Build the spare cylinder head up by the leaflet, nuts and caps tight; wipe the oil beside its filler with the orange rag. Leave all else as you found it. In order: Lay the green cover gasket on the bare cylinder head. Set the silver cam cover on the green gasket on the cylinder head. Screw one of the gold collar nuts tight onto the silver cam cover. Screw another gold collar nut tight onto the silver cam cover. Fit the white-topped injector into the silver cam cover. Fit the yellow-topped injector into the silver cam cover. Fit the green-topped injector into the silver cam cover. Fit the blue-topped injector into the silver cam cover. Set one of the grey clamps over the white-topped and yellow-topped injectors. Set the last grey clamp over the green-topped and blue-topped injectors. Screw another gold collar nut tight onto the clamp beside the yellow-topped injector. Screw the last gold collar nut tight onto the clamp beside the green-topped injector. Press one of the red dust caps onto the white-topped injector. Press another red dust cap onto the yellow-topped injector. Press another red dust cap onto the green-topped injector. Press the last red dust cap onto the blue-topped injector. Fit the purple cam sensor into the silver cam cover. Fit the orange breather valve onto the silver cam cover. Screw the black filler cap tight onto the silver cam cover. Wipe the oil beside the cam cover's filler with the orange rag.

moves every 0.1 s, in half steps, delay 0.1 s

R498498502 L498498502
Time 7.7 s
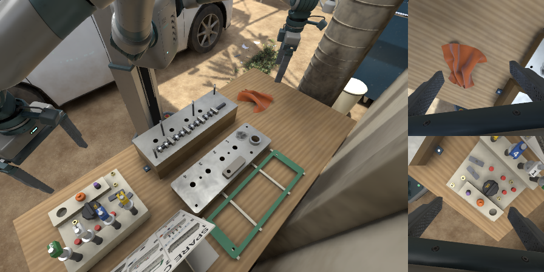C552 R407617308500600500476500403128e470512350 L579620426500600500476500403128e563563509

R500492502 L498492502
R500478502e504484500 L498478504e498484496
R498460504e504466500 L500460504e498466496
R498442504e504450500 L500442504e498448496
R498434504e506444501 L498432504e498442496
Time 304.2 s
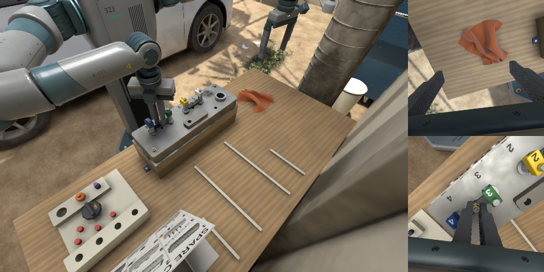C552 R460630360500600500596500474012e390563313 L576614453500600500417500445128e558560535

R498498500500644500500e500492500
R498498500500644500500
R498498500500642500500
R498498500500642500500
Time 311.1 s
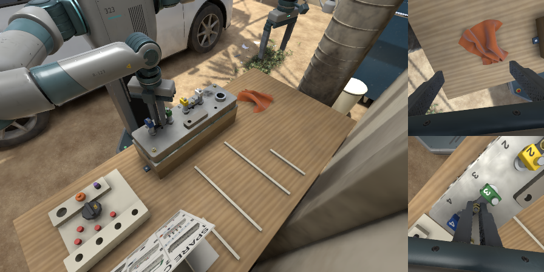C552 R460630360500600500594500465012e389563313 L576614453500600500417500445128e558560535

R496498500500644500500
R496498500500642500500e504488502
R496498500500642500500
R496498500500642502500
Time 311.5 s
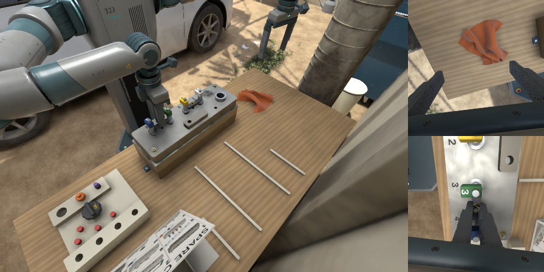C552 R460630360501600500540500408012e389562313 L576614453500600500417500445128e558560535

R496498500500640502500
R496498500500608502500
R496498500500564500500
hold
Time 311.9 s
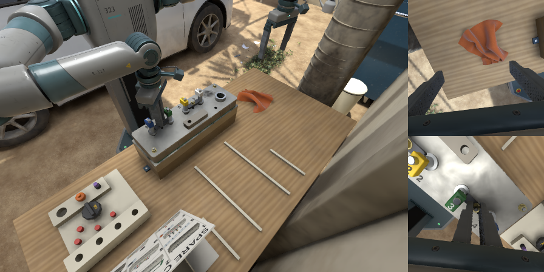C552 R460630360500600500471500404012e389561313 L576614453500600500417500445128e558560535

R496498500500508500500
hold
hold
R496498500500508500500
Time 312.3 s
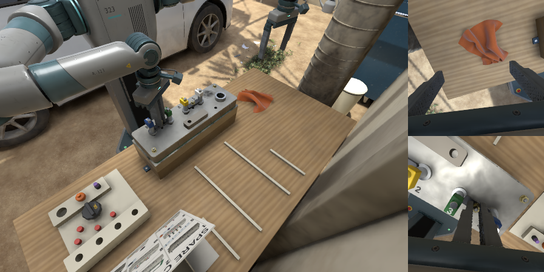C552 R460630360500600500464500407012e389561313 L576614453500600500417500445128e558560535

R496498500500514500500
R496498500500520500500
R496498500500522500500
R496498500500524500500
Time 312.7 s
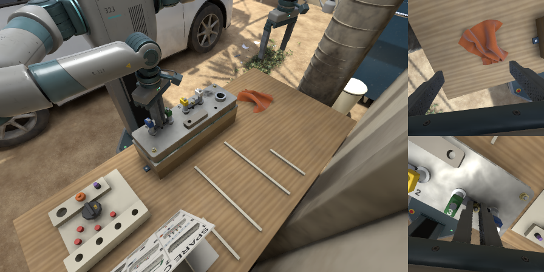C552 R460630360500600500456500410012e389561313 L576614453500600500417500445128e558560535

R496498500500524500500
R496498500500526500500
R496498500500524500500
R496498500500524500500
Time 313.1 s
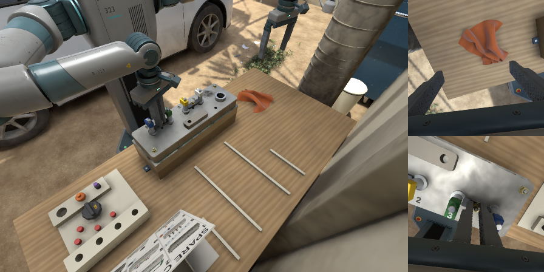C552 R460630360500600500444500417012e389561313 L576614453500600500417500445128e558560535

R496498500500524500500
R496498500500524500500
R496498500500526500500e504490502
R496498500500526500500
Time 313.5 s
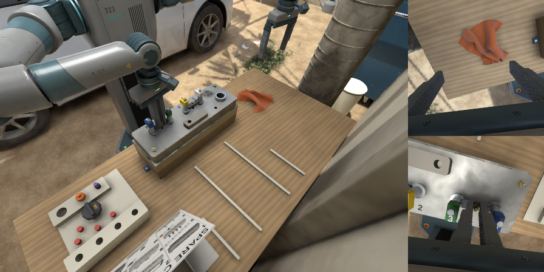C552 R460630360500600500433500426012e389561313 L576614453500600500417500445128e558560535

R496498500500524500500
R496498500500524500500
R496498500500524500500
R496498500500526500500
